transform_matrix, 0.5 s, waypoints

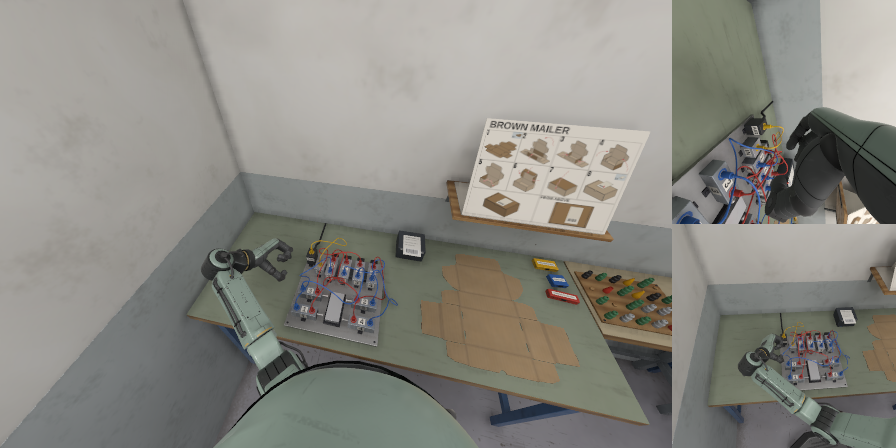R 582 233 189, 4 -69 -72, 100 2 4, 31, tips 22 22 130, 22 90 132, 8 53 90, -13 48 80. Base. Head 7 46. Camera 110 9 915, 69 8 -72, 11 -99 0
matrix: 0.015 0.999 0.043 0.582 0.720 0.019 -0.694 0.233 -0.694 0.042 -0.719 0.189; gripper: 0.031; thumb: 0.022 0.022 0.130; index: 0.022 0.090 0.132; middle: 0.008 0.053 0.090; ring: -0.013 0.048 0.080
base: 0.000 0.000 0.000
head: 0.115 0.801

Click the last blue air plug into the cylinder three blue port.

matrix: 0.000 1.000 0.005 0.591 0.765 0.003 -0.644 0.250 -0.644 0.004 -0.765 0.193; index: 0.022 0.091 0.131; ring: -0.013 0.048 0.079
